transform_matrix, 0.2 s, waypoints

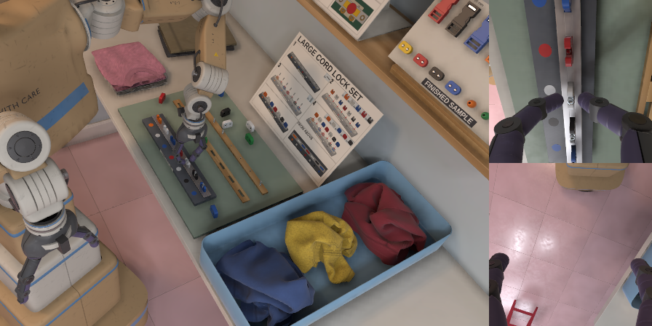R 388 -130 350, 0 0 -100, 0 100 0, 126, tips 0 -74 146, 0 74 147. L 207 408 56, -1 -7 -100, 34 94 -6, 14, tips 0 16 146, 0 -15 147. Base. Camera 812 -316 1153, -33 57 -75, 77 63 14
right matrix: -1.000 0.000 -0.002 0.388 0.000 1.000 -0.002 -0.130 0.002 -0.002 -1.000 0.350; gripper: 0.126; thumb: 0.000 -0.074 0.146; index: 0.000 0.074 0.147
left matrix: -0.941 0.338 -0.007 0.207 0.337 0.939 -0.065 0.408 -0.015 -0.064 -0.998 0.056; gripper: 0.014; thumb: 0.000 0.016 0.146; index: 0.000 -0.015 0.147
base: 0.000 0.000 0.000

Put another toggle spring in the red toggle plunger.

right matrix: -1.000 0.000 -0.001 0.388 0.000 1.000 -0.001 -0.130 0.001 -0.001 -1.000 0.350
left matrix: -0.941 0.338 -0.002 0.207 0.337 0.940 -0.059 0.411 -0.018 -0.056 -0.998 0.060; gripper: 0.016; thumb: 0.000 0.015 0.146; index: 0.000 -0.016 0.147
base: 0.000 0.000 -0.001
